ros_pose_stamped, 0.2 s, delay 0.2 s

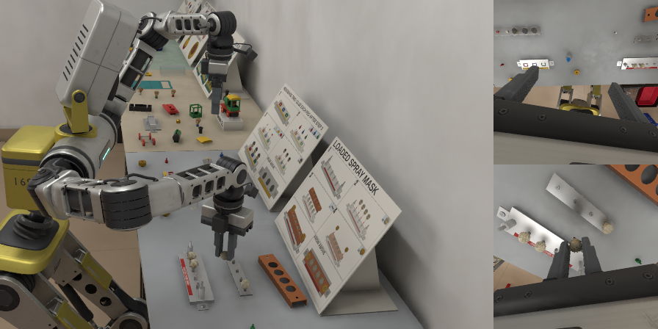R 434 -200 85, 0 0 -100, 91 -42 0, 20. L 380 136 338, 0 0 -100, 0 -100 0, 110. Base. Camera 451 -1409 864, 1 91 -41, 100 2 7
right_pose: {position: {x: 0.4340, y: -0.1996, z: 0.0848}, orientation: {x: 0.843, y: 0.538, z: 0.002, w: 0.001}}
right_gripper: {position: 0.0200}
left_pose: {position: {x: 0.3798, y: 0.1365, z: 0.3376}, orientation: {x: 1.000, y: 0.000, z: 0.000, w: 0.000}}
left_gripper: {position: 0.1100}
base: {forward: 0.0000, left: 0.0000, turn_left: 0.000}

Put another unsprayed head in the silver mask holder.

right_pose: {position: {x: 0.4092, y: -0.2038, z: 0.0854}, orientation: {x: 0.527, y: 0.850, z: -0.001, w: 0.000}}
right_gripper: {position: 0.0161}
left_pose: {position: {x: 0.3798, y: 0.1365, z: 0.3379}, orientation: {x: 1.000, y: 0.000, z: 0.000, w: 0.000}}
